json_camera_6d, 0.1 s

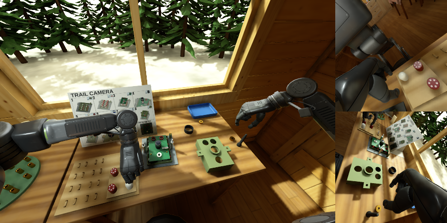R 355 62 536, -1 76 65, -96 -20 21, 23, tips 15 20 125, 15 73 126, 6 44 74, -10 40 66, -21 39 59. L -143 241 456, -1 75 66, -19 -65 74, 25, tips 15 -19 124, 15 -75 126, 6 -43 74, -10 -41 64, -22 -40 58. Base. Camera 565, 1 -76 -65
{"right": {"position": [0.355, 0.062, 0.536], "rotation": [-0.292, 0.619, -0.729, -0.956, -0.201, 0.212], "gripper": 0.023, "thumb": [0.015, 0.020, 0.125], "index": [0.015, 0.073, 0.126], "middle": [0.006, 0.044, 0.074], "ring": [-0.010, 0.040, 0.066], "little": [-0.021, 0.039, 0.059]}, "left": {"position": [-0.143, 0.241, 0.456], "rotation": [-0.981, 0.118, -0.156, -0.195, -0.647, 0.737], "gripper": 0.025, "thumb": [0.015, -0.019, 0.124], "index": [0.015, -0.075, 0.126], "middle": [0.006, -0.043, 0.074], "ring": [-0.010, -0.041, 0.064], "little": [-0.022, -0.040, 0.058]}, "base": [0.000, 0.000, 0.000]}

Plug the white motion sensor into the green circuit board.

{"right": {"position": [0.355, 0.062, 0.535], "rotation": [-0.292, 0.619, -0.729, -0.956, -0.200, 0.212], "gripper": 0.023, "thumb": [0.015, 0.020, 0.125], "index": [0.015, 0.072, 0.125], "middle": [0.006, 0.044, 0.074], "ring": [-0.010, 0.040, 0.066], "little": [-0.021, 0.039, 0.059]}, "left": {"position": [-0.156, 0.270, 0.452], "rotation": [-0.972, 0.143, -0.188, -0.236, -0.635, 0.736], "gripper": 0.026, "thumb": [0.016, -0.019, 0.124], "index": [0.015, -0.074, 0.125], "middle": [0.006, -0.043, 0.074], "ring": [-0.010, -0.041, 0.065], "little": [-0.021, -0.040, 0.059]}, "base": [0.000, 0.000, 0.000]}
